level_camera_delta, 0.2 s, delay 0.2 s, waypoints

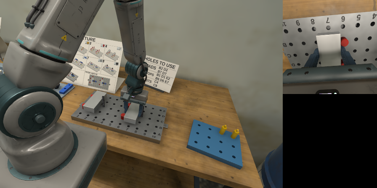R 6 489 537, 0 100 0, -97 0 26, 56. Base. Camera 552, 5 58 81, 100 -9 0

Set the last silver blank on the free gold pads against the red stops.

R498500503500500499484 B500500501
